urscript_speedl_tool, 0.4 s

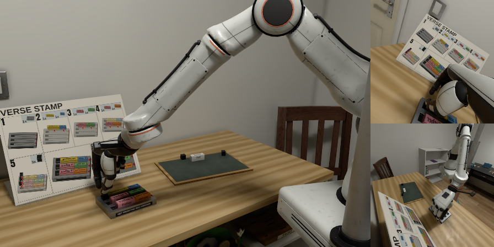R -241 496 956, -17 98 6, -59 -15 79, 2, tips 22 51 175, 22 87 178, 9 62 105, -14 57 94, -30 56 85. Camera 548, 1 29 96, 100 -2 0

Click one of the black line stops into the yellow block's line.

speedl(in_tool([0.006, 0.011, -0.025, 0.00, 0.00, 0.00]), a=5)
rq_move(228)
set_thumb([0.000, -0.009, 0.002])
set_index([0.000, 0.000, 0.000])
set_middle([0.000, 0.000, 0.000])
set_ring([0.000, 0.000, 0.000])
set_little([0.000, 0.000, 0.000])
